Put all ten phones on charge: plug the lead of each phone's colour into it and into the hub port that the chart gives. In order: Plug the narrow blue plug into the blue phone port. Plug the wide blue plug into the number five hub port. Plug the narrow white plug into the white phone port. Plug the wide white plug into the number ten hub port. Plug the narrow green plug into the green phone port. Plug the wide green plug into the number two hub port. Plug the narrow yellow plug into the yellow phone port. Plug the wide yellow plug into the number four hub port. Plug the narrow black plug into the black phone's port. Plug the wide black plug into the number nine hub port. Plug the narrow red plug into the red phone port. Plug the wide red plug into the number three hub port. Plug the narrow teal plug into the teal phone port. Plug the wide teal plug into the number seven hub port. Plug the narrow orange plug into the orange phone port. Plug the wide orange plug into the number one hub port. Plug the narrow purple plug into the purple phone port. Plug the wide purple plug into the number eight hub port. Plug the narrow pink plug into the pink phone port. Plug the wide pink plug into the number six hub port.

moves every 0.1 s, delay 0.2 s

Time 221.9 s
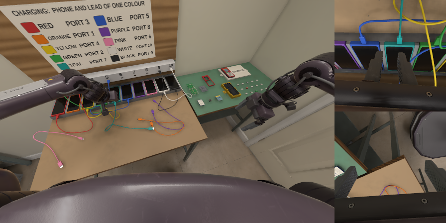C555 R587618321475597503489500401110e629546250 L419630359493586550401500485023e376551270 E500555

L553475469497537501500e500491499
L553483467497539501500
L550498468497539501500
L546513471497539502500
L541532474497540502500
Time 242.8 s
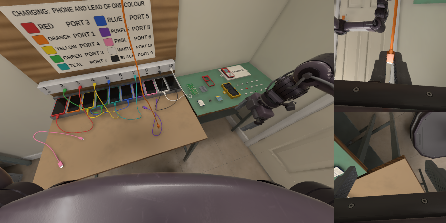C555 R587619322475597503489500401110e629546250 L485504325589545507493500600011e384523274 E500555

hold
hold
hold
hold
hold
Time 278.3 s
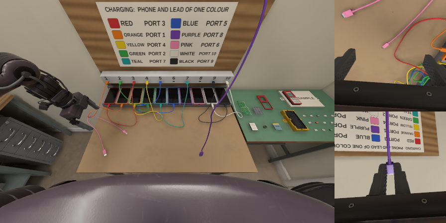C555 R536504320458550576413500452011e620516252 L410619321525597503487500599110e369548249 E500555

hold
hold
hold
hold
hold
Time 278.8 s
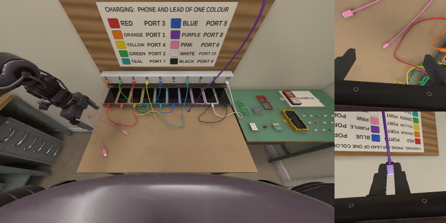C555 R536504320458550576413500452011e620516252 L410619321525597503487500599110e369548249 E500555

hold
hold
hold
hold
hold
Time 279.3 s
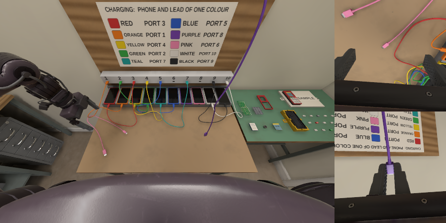C555 R536504320458550576413500452011e620516252 L410619321525597503487500599110e369548249 E500555

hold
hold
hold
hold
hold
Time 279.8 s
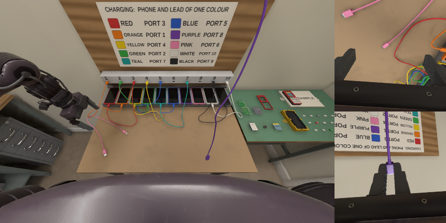C555 R536504320458550576413500452011e620516252 L410619321525597503487500599110e369548249 E500555

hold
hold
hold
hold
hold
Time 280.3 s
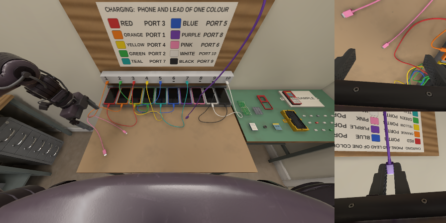C555 R536504320458550576413500452011e620516252 L410619321525597503487500599110e369548249 E500555

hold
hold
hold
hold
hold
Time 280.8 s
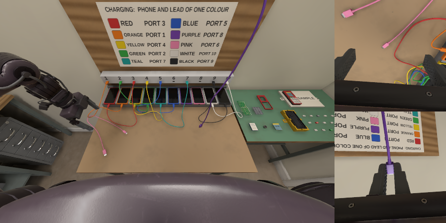C555 R536504320458550576413500452011e620516252 L410619321525597503487500599110e369548249 E500555

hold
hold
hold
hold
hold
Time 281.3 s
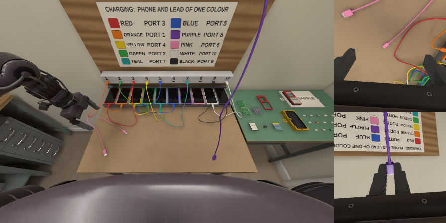C555 R536504320458550576413500452011e620516252 L410619321525597503487500599110e369548249 E500555

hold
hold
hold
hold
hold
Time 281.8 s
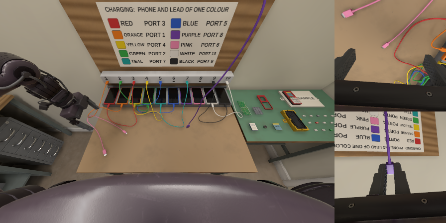C555 R536504320458550576413500452011e620516252 L410619321525597503487500599110e369548249 E500555

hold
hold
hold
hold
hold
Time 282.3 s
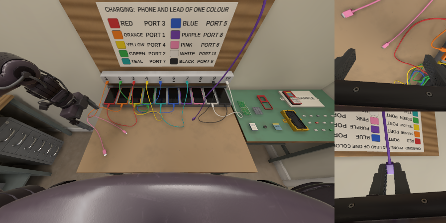C555 R536504320458550576413500452011e620516252 L410619321525597503487500599110e369548249 E500555

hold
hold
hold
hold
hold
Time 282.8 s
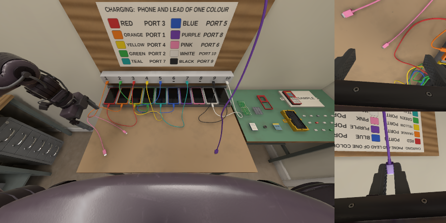C555 R536504320458550576413500452011e620516252 L410619321525597503487500599110e369548249 E500555

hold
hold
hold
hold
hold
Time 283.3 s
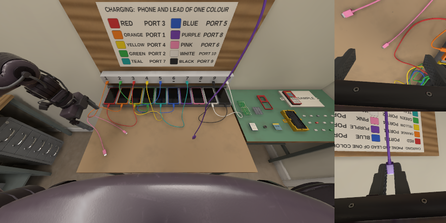C555 R536504320458550576413500452011e620516252 L410619321525597503487500599110e369548249 E500555

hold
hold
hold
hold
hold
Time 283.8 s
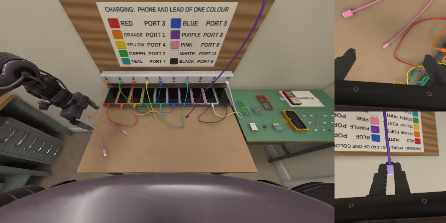C555 R536504320458550576413500452011e620516252 L410619321525597503487500599110e369548249 E500555

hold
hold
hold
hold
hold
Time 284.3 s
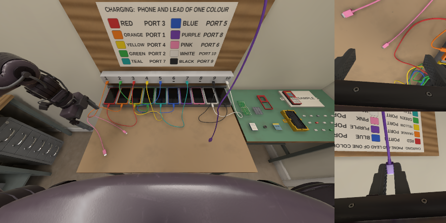C555 R536504320458550576413500452011e620516252 L410619321525597503487500599110e369548249 E500555

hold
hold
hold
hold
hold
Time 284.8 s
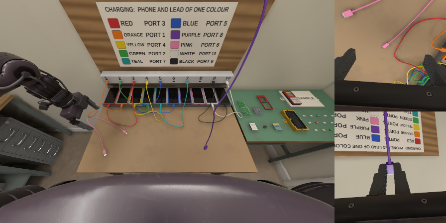C555 R536504320458550576413500452011e620516252 L410619321525597503487500599110e369548249 E500555

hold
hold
R496512500
R491525502
R486532504
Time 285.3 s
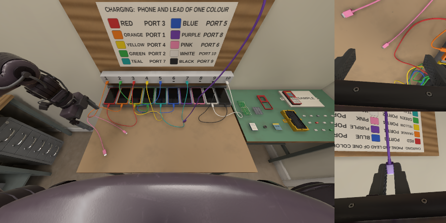C555 R536504320458550576413500452011e620516252 L410619321525597503487500599110e369548249 E500555

R482535505
R476535507
R472532508e491492514
R469529508e487487517
R469528509500500500500e482485522
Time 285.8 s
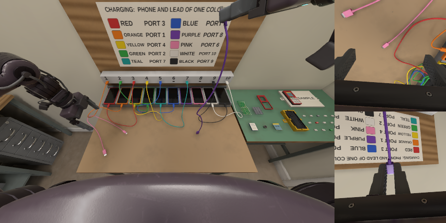C555 R526522324458550576412500452011e620518256 L410619321525597503487500599110e369548249 E500555

R474532510497502499500e479484525
R482538511494504497500e477485526
R499546510489508495500e479489523
R515552508485512493500e483495520
R524554506483513493500e487500518
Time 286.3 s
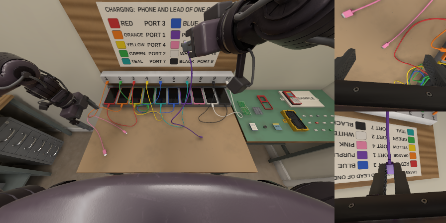C555 R511540330462554575411500455011e610510268 L410619321525597503487500599110e369548249 E500555

R526556504483512494500e489498512
R522557505486511496500e491501513
R517557507489509497500e492509519
R513557509491506498500e493516523
R510557510492505499500
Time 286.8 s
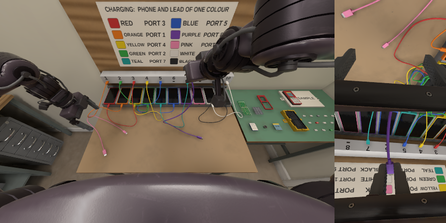C555 R522571334485578561403500476011e603509276 L410618321525597503487500599110e369548249 E500555

R510558510493505499500
R510558510493505499500
R509557509493505499500
R508557509493505499500
R508556509493505500500
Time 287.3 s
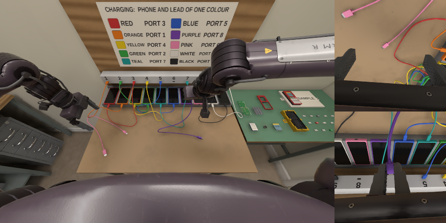C555 R527604340494587548401500487011e600521289 L410619321525597503487500599110e369548249 E500555

R507556510493505500500
R507555513493505500500e492540515
R506551516494504500500
R504540522497503501500
R501526529499501501500
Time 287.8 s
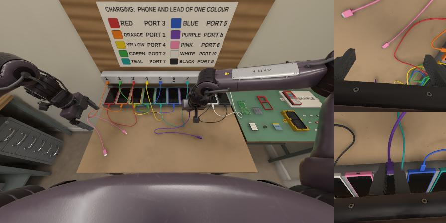C555 R531637347499593536400501497011e595539299 L410619320525597503487500599110e369548249 E500555

R500512528
R500502522
R501498512
hold
R501499499
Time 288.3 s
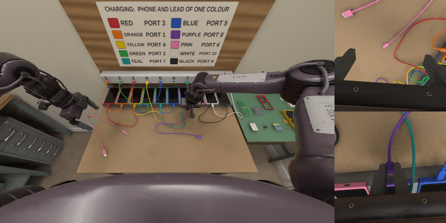C555 R532650360500595532400500499011e588548304 L410619320525597503487500599110e369548248 E500555

hold
hold
R499499503
R499498506
R500499505
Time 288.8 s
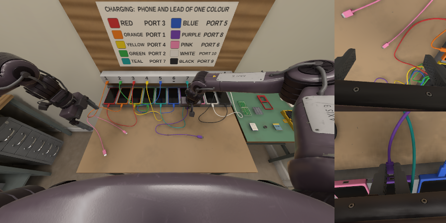C555 R532650362500595532400500499011e588548304 L410619320525597503487500599110e369548248 E500555

R501499504
R501499504
R501500506
R501499506
R501500508e492498504
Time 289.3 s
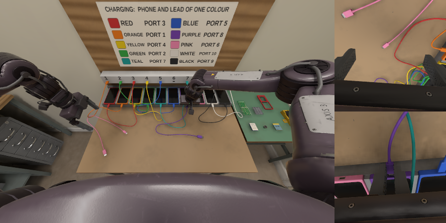C555 R531650365500595532400500499011e586549305 L410619321525597503487500599110e369548249 E500555

R501500510e493498503
R501500510
hold
hold
hold
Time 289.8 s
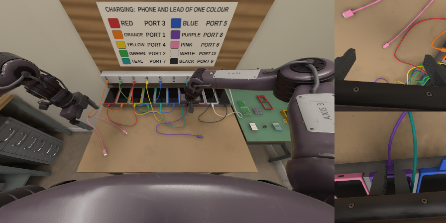C555 R531650367500595531400500499011e584548306 L410618321525597503487500599110e370548250 E500555

R500499504
R500499502502500500512
R500499501
hold
hold
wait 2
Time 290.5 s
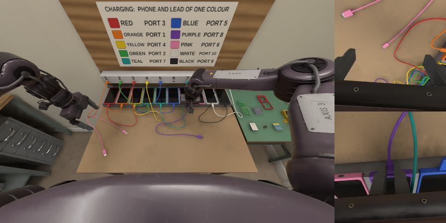C555 R531649366500595532400501499016e584548306 L410618321525597503487500599110e369548249 E500555

R502497498
R501488495
R501477491
R500467483500499500500
R498463476500495500500
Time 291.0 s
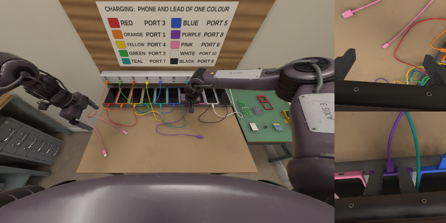C555 R531647366500595532400500499023e585547305 L410618320525597503487500599110e369548248 E500555

R492467476500482500500e515479489
R486474478500470500500e512482490
R482482481500464500500e511489491
R482488483500462500500e509493493
R484491482500462501500e507495494
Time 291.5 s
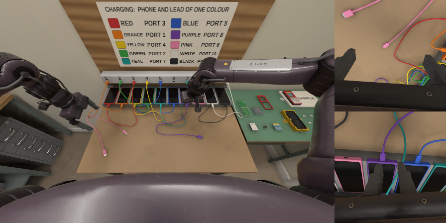C555 R527630355492594532404500473023e594537299 L410619320525597503487500599110e369548249 E500555

R485491480500463501500e507494494
R488491478501463501500e504494495
R489490476501462501500e502492496
R492490474500463501500e500492497
R494490473500463501503e499493498
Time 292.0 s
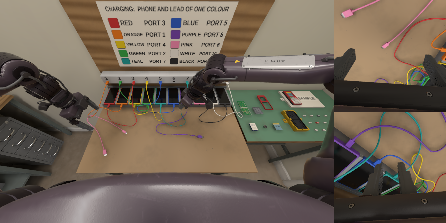C555 R518625345472594519446500416023e598533295 L410619320525597503487500599110e369548249 E500555

R498491472500462501500e498491498
R501491471500462501500
R503492472500463501500
R506494473499463500500
R509498473499463500500e487486503
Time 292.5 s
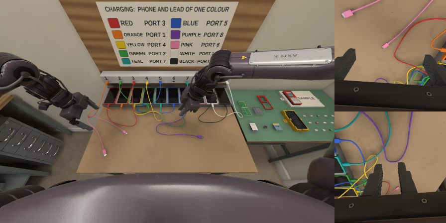C555 R515620330465594495516501401026e599527293 L410619320525597503487500599110e369548249 E500555

R511502475500463500500e485485503
R514507476500463501500
R517512478499462501500e486499509
R519515481499462500500e485504512
R520517483500463500500e483506512
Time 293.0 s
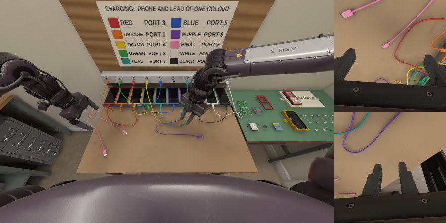C555 R521620316477593472577500436026e593520294 L410618320525597503487500599110e369548249 E500555

R520518486500463500500e484509512
R521518489499462500500e484508512
R522518492499462500500e483509512
R522518495500463500500e481505510
R521519499500463500500
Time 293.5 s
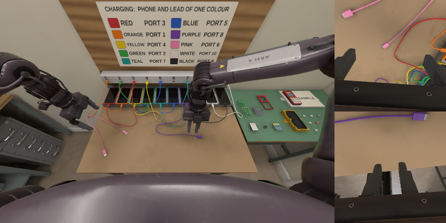C555 R531629308501593463600500504026e585524300 L410618320525597503487500599110e369548249 E500555

R521518501500462500500e478501508
R519518504500462500500e479505508
R517518507500463500500e484511508
R514517509500465500500e486511507
R511515509500467500500e486506505
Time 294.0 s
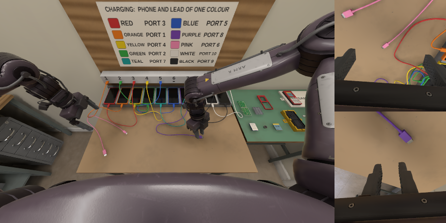C555 R542640308527592472572500570026e575526304 L410619320525597503487500599110e370548249 E500555

R507511508500474500500e491507504
R504508505501482500500e498509503
R503504502501491500500e500508502
R502501500
R501500499500500500500
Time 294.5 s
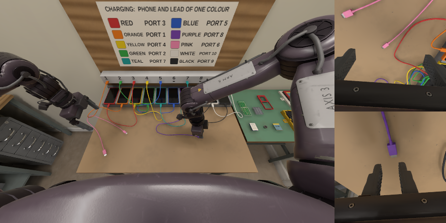C555 R547648313538592490525500597026e571530307 L410618320525597503487500599110e370548249 E500555

hold
R500501499
R499507501500499500500
R498514502500497500500
R498516501500496500500
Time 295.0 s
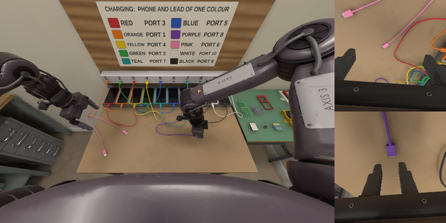C555 R547648313538592491523500597026e571531307 L410618320525597503487500599110e370548249 E500555

R499516501
R500514500501499500500
R501512499e500514503
R501508499e504513502
R501504499e506509500
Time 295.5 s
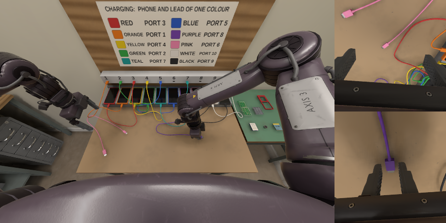C555 R546657314539592493518500598026e567537309 L410618320525597503487500599110e370548249 E500555

R501501499
R501501500500500501474
hold
R501501499500500500500
hold
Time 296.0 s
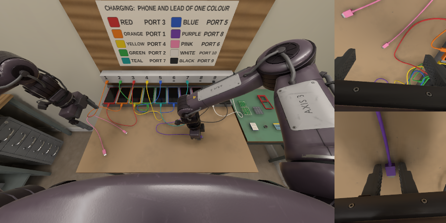C555 R546658314538592493518500598026e569540309 L410618321525597503487500599110e370548249 E500555

R501501498
hold
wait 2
R501488497500508500500
R501476496500518500500
R500471494500526500500
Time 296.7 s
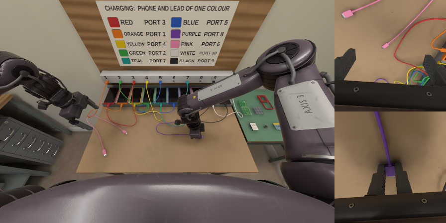C555 R546658315539592493518500598015e569540309 L410618320525597503487500599110e370548249 E500555

R498473492500532500500
R495477491500535500500
R493480492500537500500e514490494
R491483494499538500500e513490494
R489484496499538500500e516499494
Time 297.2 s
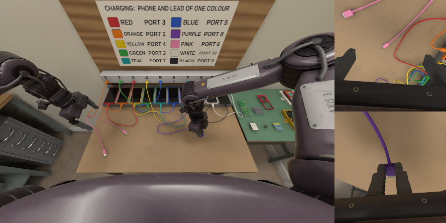C555 R545645311530592475565500576015e579536306 L410618320525597503487500599110e369548249 E500555

R487485498500538500500
R486484502500538500500
R486484505500538500500
R485484508500539500500
R485485512500539500500
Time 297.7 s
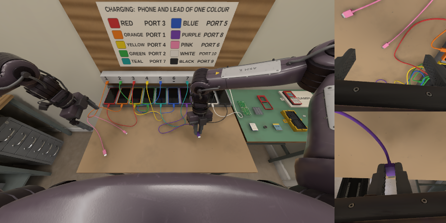C555 R538636310505592461599500513015e589536302 L410619320525597503487500599110e369548249 E500555

R487485516500538500500
R488485519500538500500e518504489
R490485521500538500500
R492487524501538500500
R494491526501538500500
